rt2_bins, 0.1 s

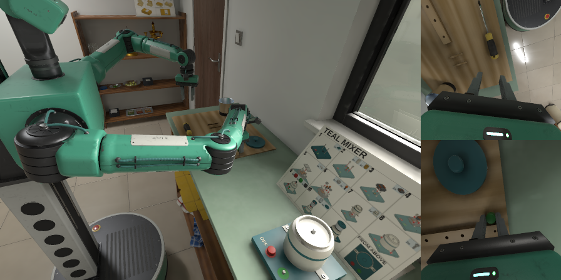R 721 -9 26, 15 0 -99, 0 -100 0, 22. L 547 303 189, 0 1 -100, -88 48 0, 40. Base. Camera 275 -729 647, 30 76 -57, 94 -35 3

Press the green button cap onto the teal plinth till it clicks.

0 127 128 134 128 128 128 222 128 128 128 128 128 128 162 128 128 128
